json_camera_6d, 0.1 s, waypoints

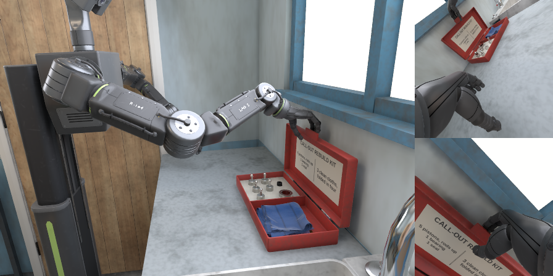R 321 -13 889, 40 87 29, 91 -41 -3, 29, tips 12 19 105, 18 59 106, 3 60 105, -11 60 102, -23 62 92. L -82 62 1270, 10 96 26, -87 -5 50, 72, tips 13 3 104, 17 -82 105, 4 -82 105, -10 -82 102, -24 -82 89. Base. Camera 514, -5 -96 -28
{"right": {"position": [0.321, -0.013, 0.889], "rotation": [-0.099, -0.279, 0.955, 0.910, -0.413, -0.026], "gripper": 0.029, "thumb": [0.012, 0.019, 0.105], "index": [0.018, 0.059, 0.106], "middle": [0.003, 0.060, 0.105], "ring": [-0.011, 0.060, 0.102], "little": [-0.023, 0.062, 0.092]}, "left": {"position": [-0.082, 0.062, 1.270], "rotation": [-0.488, 0.269, -0.830, -0.868, -0.045, 0.495], "gripper": 0.072, "thumb": [0.013, 0.003, 0.104], "index": [0.017, -0.082, 0.105], "middle": [0.004, -0.082, 0.105], "ring": [-0.010, -0.082, 0.102], "little": [-0.024, -0.082, 0.089]}, "base": [0.000, 0.000, 0.000]}

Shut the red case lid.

{"right": {"position": [0.312, -0.016, 0.888], "rotation": [-0.100, -0.276, 0.956, 0.941, -0.339, 0.000], "gripper": 0.000, "thumb": [0.015, 0.046, 0.095], "index": [0.017, 0.044, 0.102], "middle": [0.003, 0.052, 0.103], "ring": [-0.011, 0.053, 0.102], "little": [-0.023, 0.061, 0.092]}, "left": {"position": [-0.082, 0.063, 1.270], "rotation": [-0.487, 0.272, -0.830, -0.868, -0.043, 0.495], "gripper": 0.072, "thumb": [0.013, 0.003, 0.105], "index": [0.017, -0.082, 0.105], "middle": [0.004, -0.081, 0.105], "ring": [-0.010, -0.082, 0.102], "little": [-0.023, -0.083, 0.089]}, "base": [0.001, 0.000, 0.000]}
